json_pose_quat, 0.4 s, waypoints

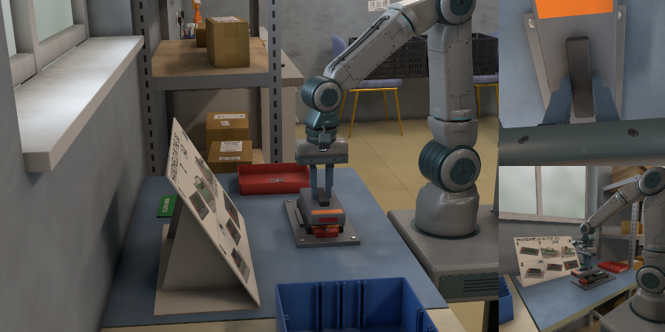R 386 87 921, 0 0 -100, 100 -2 0, 21. Base. Camera 646 1450 1432, -7 -95 -31, -100 8 -3
{"arm": {"position": [0.386, 0.087, 0.921], "rotation": [0.002, -0.714, -0.700, -0.001], "gripper": 0.021}, "base": [0.000, 0.000, 0.000]}

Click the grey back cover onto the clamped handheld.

{"arm": {"position": [0.379, 0.021, 0.911], "rotation": [0.000, -0.715, -0.700, 0.001], "gripper": 0.000}}
